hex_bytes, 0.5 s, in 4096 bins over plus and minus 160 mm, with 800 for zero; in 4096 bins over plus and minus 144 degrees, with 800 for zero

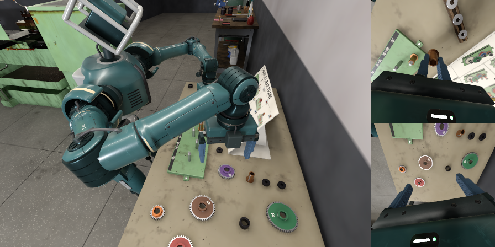R 93 391 312, -1 100 -1, 100 1 7, 110. L 101 560 797, 1 100 0, 94 -1 34, 21. Base. Camera 687, -2 66 75, 100 3 0

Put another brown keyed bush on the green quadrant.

8008008008008008000003ED3578088017FE9D3FF6800800800
